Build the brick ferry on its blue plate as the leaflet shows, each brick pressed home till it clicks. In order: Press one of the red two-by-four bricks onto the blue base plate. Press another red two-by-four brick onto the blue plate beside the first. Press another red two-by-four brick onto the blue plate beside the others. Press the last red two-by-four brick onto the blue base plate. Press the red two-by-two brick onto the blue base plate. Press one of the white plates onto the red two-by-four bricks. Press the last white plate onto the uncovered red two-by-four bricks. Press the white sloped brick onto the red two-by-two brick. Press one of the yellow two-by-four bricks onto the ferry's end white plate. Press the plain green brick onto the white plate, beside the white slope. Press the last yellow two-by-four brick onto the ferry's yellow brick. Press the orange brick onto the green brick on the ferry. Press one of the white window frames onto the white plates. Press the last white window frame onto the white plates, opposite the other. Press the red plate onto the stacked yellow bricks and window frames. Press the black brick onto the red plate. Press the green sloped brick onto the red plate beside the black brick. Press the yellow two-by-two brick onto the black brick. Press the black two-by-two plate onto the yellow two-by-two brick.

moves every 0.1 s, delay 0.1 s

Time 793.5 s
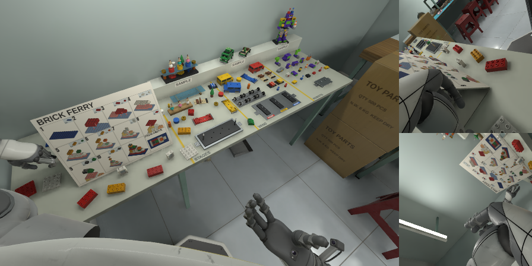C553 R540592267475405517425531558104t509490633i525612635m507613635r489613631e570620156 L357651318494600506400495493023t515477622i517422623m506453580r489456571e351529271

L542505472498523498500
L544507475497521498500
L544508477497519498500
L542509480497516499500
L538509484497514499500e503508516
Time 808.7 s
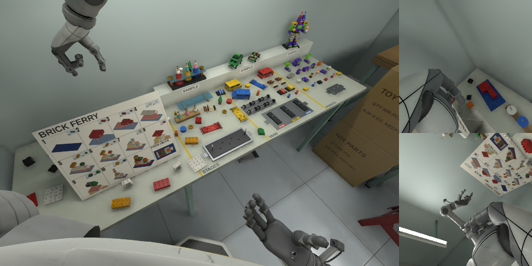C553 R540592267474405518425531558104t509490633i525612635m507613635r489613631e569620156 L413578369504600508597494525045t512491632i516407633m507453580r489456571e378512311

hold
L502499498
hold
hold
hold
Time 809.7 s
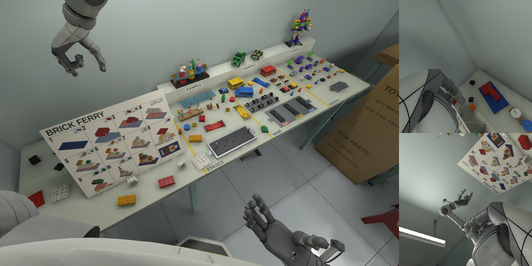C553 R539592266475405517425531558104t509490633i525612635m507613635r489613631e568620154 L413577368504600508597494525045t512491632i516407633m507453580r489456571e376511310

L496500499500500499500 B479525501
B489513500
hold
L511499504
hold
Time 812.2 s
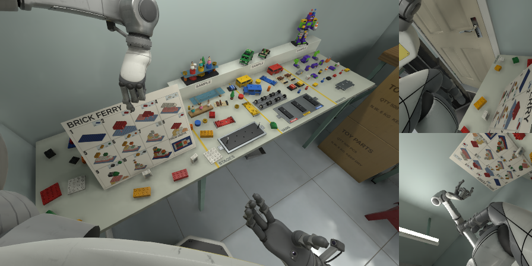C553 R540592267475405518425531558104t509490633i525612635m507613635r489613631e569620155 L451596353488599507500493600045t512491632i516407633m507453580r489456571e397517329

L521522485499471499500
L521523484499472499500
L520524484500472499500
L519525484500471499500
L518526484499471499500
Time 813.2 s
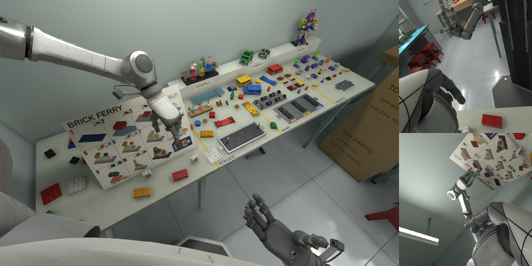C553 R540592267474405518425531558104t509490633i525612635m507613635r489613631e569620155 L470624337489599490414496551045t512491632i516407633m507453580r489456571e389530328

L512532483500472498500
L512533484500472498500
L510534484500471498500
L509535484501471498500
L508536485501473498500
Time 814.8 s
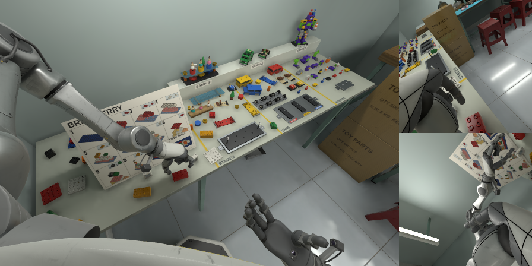C553 R540592267475405518425531558104t509490633i525612635m507613635r489613631e569620156 L479659324504599486407499463045t512491632i516407633m507453580r489456571e396546334

hold
hold
L500509499500500499500t501497497i500504497
L500518498t501496495i500505495
L500519498t501496495i500505495
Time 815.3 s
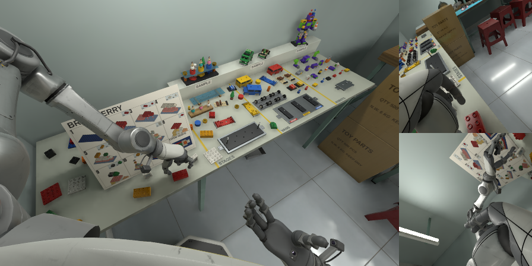C553 R540592267475405518425531558104t509490633i525612635m507613635r489613631e569620156 L479663324505599486407500463040t513488630i516411631m507453580r489456571e394551333

L500516499t501496495i500504495
L500512499500500500500t501495495i500505495
L500508498t501496496i500505496
L500504499t501497497i500505498
Li500504499
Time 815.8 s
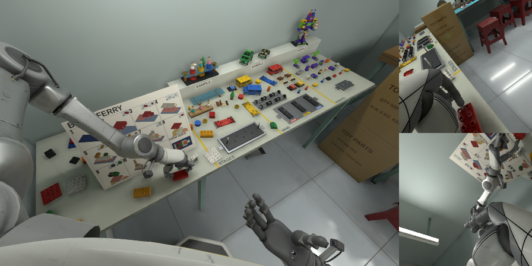C553 R540592267474405518425531558104t509490633i525612635m507613635r489613631e569620156 L479669324505599486407500463030t514482623i516418624m507453580r489456571e393558332

Lt500498500i500505500
Lt501497500i501505500
Lt500500501i500501500
Lt500497501i500503499r500500499
Lt500493500i501506498m500500497r500500497
Lt500493499
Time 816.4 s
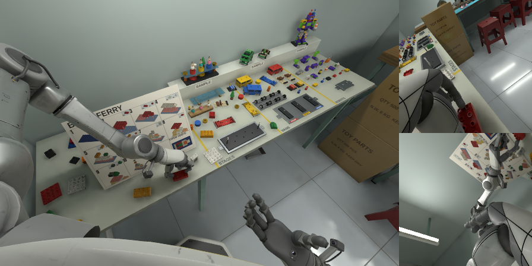C553 R540592267475405518425531558104t509490633i525612635m507613635r489613631e569620156 L479669324505599486407500463029t514482623i517422624m507453580r489456571e393558332

L501498499m500500496r500500497
L501489499m500500497r500500497
L500477499m500500497r500500497
L500465500m500500497r500500497
L499456502
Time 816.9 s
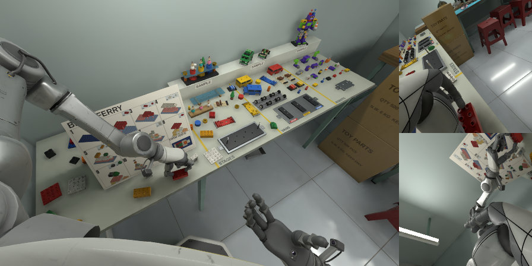C553 R540592267475405518425531558104t509490633i525612635m507613635r489613631e569620156 L479663324505599486407500463028t514482623i517421624m507453574r489456566e393549332

L497450505m500500497r500499497
L495448507
L493449509499501501500t501493498m500500497r500499497
L492449512
L489450516t501493498m500499498r500499498
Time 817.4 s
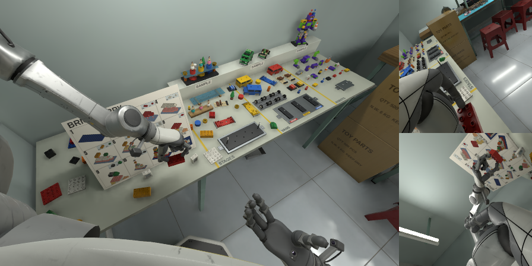C553 R540592267475405517425531558104t509490633i525612635m507613635r489613631e569620156 L476636328505599486407499464028t514482623i517421624m507453570r489455562e387523325

L486452518500501501500
L484454519e482473472
L481457521t501494499i501507498m500499499r500499500e477486471
L476460524e475497471
L473462526499501502500e475505474
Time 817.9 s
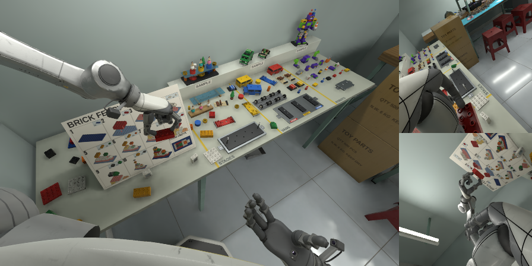C553 R540592267474405517425531558104t509490633i525612635m507613635r489613631e569620156 L467610339504599486407499464029t514482623i517421624m507452568r489454560e375511309

L469467527e478509477
L465472528
L462479528500500501500
L459485527500501501500
L457492526
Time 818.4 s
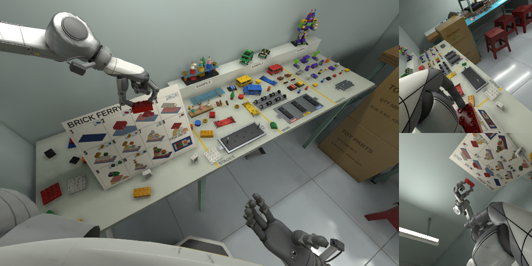C553 R540592267474405518425531558104t509490633i525612635m507613635r489613631e569620156 L450596353503599485406497465029t514482623i517421624m507451568r489454560e367514299

L455499524
L454507521
L454513518500501501500
L455518515
L456522513e499509503
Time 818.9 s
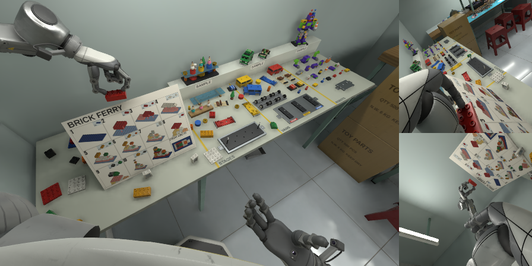C553 R540592267474405518425531558104t509490633i525612635m507613635r489613631e569620156 L423598367502599485406497467029t514482623i517421624m507451568r489454560e364520296

L457527511501500500500e500510505
L459530509
L461533506
L463534505501501501500
L464536504
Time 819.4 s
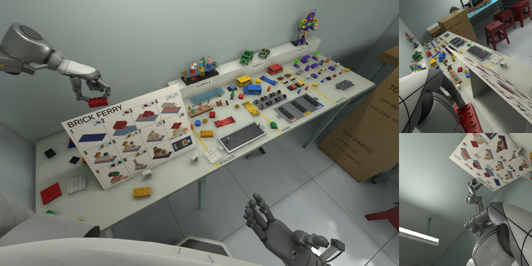C553 R540592267474405518425531558104t509490633i525612635m507613635r489613631e570620156 L402612372503599485406498467029t514482623i517421624m507451568r489454560e363525299

L465538502500500500500
L467539501500500500500
L469540500501500500500
L471542498
L473543497
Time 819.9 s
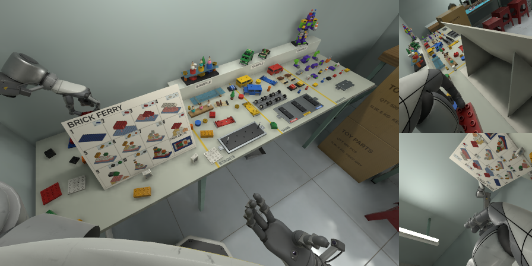C553 R540592267474405518425531558104t509490633i525612635m507613635r489613631e570620155 L382634374504599485405499468029t514482623i517421624m507451568r489454560e365540305

L477542497
L481540497500501500500
L489534498
L496527499501500501500
L500514499
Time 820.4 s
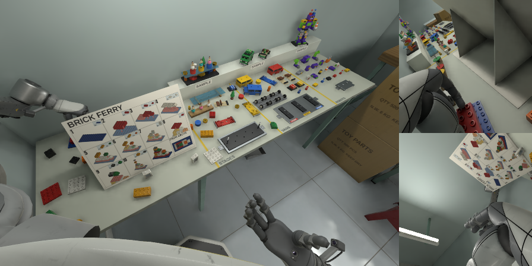C553 R540592267474405518425531558104t509490633i525612635m507613635r489613631e570620155 L370658373505599485405500469029t514482623i517421624m507451568r489454560e370564310

L501503498
hold
hold
hold
hold
L501502500500500499500
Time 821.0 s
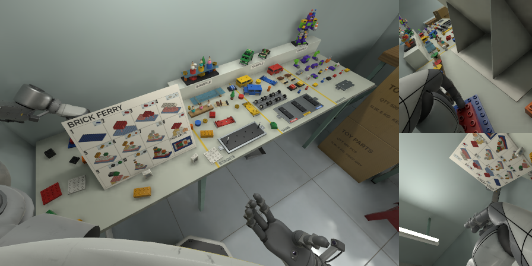C553 R540592267474405518425531558104t509490633i525612635m507613635r489613631e570620156 L370660373504599486405500469029t514482623i517421624m507451568r489454560e370564310

L501506500
L501508500
L500507500500500500500
L501507499
L500506499
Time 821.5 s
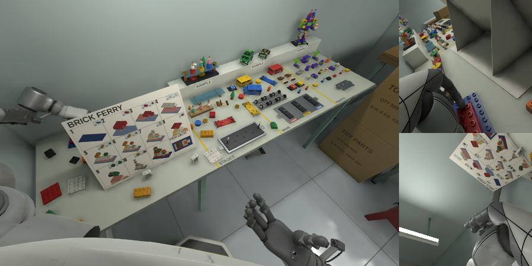C553 R540592267474405518425531558104t509490633i525612635m507613635r489613631e570620156 L370664373505599485405501469029t514482623i517421624m507451568r489453560e372570311

L500505499
L500504499
L500503499
L501503498
L501507498
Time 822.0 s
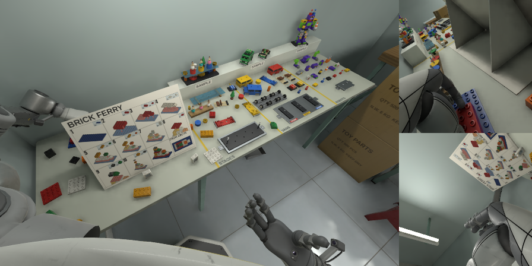C553 R540592267474405518425531558104t509490633i525612635m507613635r489613631e569620156 L369667374506599486405501469029t514482622i517421624m507451568r489454560e374574311

L501510499
L501512498
L501515498
L500518498
L500519498
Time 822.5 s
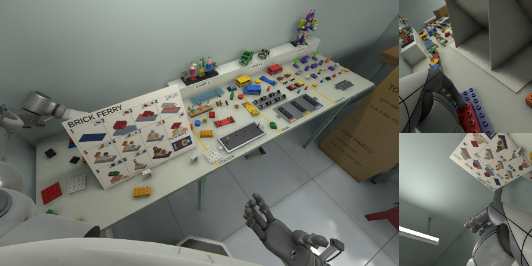C553 R540592267475405517425531559104t509490633i525612635m507613635r489613631e569620157 L369668375505599486405501468030t514483621i517421622m507451568r489454560e375578312

L500520498
hold
hold
hold
L501521498
L501522498
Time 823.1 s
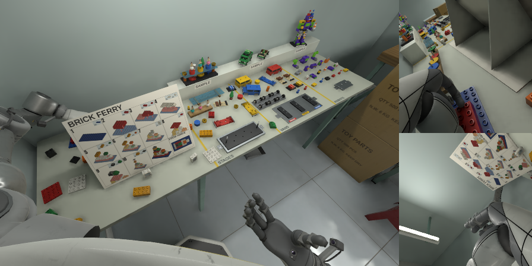C552 R539592268475405517425530559104t509490633i525612635m507613635r489613631e568621158 L368669376504599486405499468031t514482620i518421621m507451568r489454560e375581314

hold
L500522498
hold
R496500505 L496506505499500500500
hold
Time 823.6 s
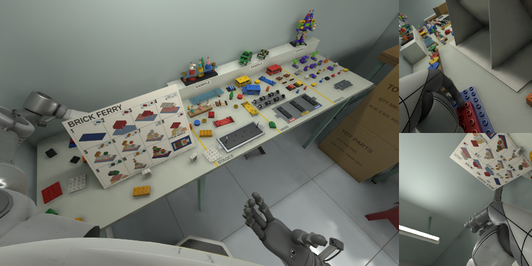C552 R539592268475405517425530559104t509490633i525612635m507613635r489613631e567621159 L367669377503599486406498467031t514483620i518421621m507451568r489453560e375581315

hold
hold
hold
L500500500500500500500
hold
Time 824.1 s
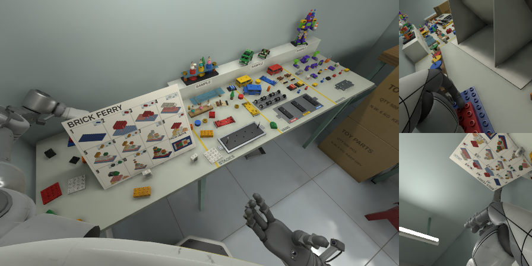C553 R540592267475405517425531559104t509490633i525612635m507613635r489613631e569620156 L368668376503599486406499467030t514483622i517422622m507451568r489453560e376579313

hold
R501500499
L501498499
hold
hold
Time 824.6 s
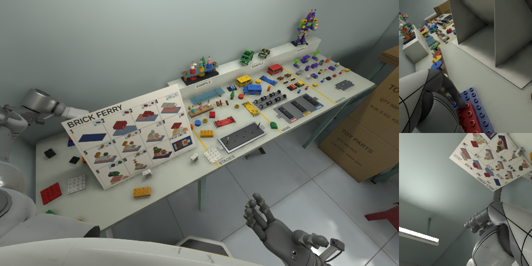C553 R540592267474405518425531558104t509490633i525612635m507613635r489613631e569620156 L368668376503599486406499467030t514482622i517422623m507451568r489453560e376578312

hold
L501499498
Lt500496499i500504499
Lt500499500i500501500
Lt500501501i500499500
hold
Lt500502502i500498500
Li500498500
Lt498508506i499495502
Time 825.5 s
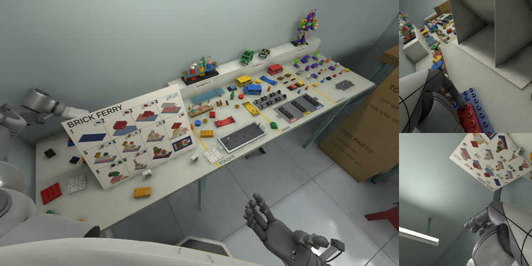C553 R540592267474405518425531558104t509490633i525612635m507613635r489613631e569620156 L368668376503599486406499467030t514482623i517421623m507451568r489454560e376578312

Lt497512508i499491507m500501505r500502505
Lt497514506m500501506
Lt497514502m500500506r500501506
Lt498513499m500500506r500501506
Lt497518499m500501506r500501505
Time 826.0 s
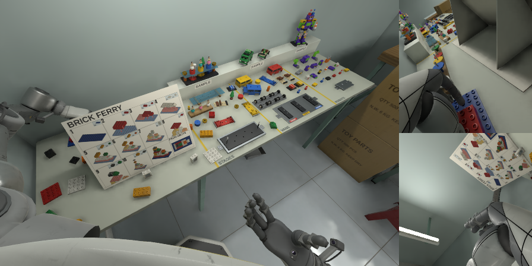C553 R540592267475405517425531559104t509490633i525612635m507613635r489613631e569620156 L368666377503599486406498467038t513485630i516411630m507452574r489455565e375577313

L499507496t498515499r500501504
L500511494500501498500
L500511493t498511500m500500501
L500507493
L499503494
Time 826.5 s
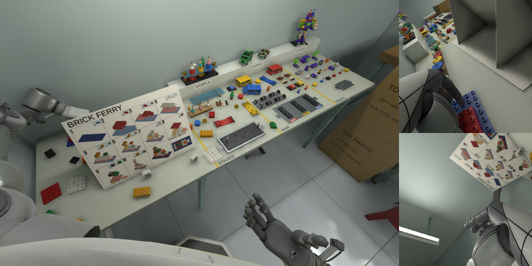C553 R540592267475405517425531559104t509490633i525612635m507613635r489613631e568620156 L368667377502599487405497468043t512491627i516411630m507453580r489457571e374577313

L499499494
L500497495
Lt499506500
L502497498
Lt499504500
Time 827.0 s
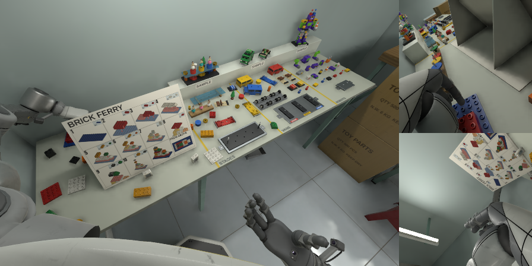C553 R540592267474405518425531558104t509490633i525612635m507613635r489613631e570620156 L368666375503599486405499468052t511499628i516411630m507453580r489457571e374574311

Lt500498501
Lt501490502
Lt502488501
Lt502489500
Lt501493500
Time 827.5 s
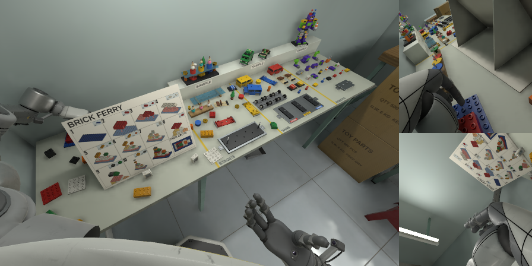C553 R540592267474405518425531558104t509490633i525612635m507613635r489613631e570620156 L368666375504599486405499468044t512492630i516411630m507453580r489457571e374574311

Lt501495500
L502499499
hold
hold
hold
